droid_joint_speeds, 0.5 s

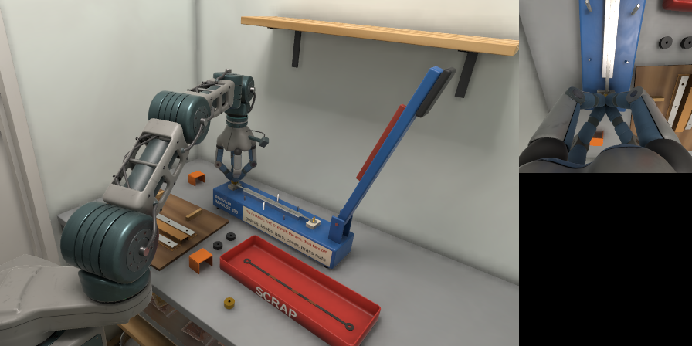R joints 43 -59 48 49 -1 83 -118, 668 32 107, 0 0 -100, -71 71 0, 5, tips 0 -12 154, 12 0 154, 0 12 154, -12 0 154. Torso joints 585. Base. Camera -69 -572 587, 74 51 -44, 60 -80 6

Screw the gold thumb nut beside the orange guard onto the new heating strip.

[-0.04, 0.04, -0.04, 0.07, 0.06, -0.03, 2.01, 1.00, 0.000, 0.006, -0.003, -0.010, 0.000, -0.006, 0.000, -0.010, -0.008, 0.012, 0.000, -0.008, 0.001, 0.000, 0.000, 0.000]
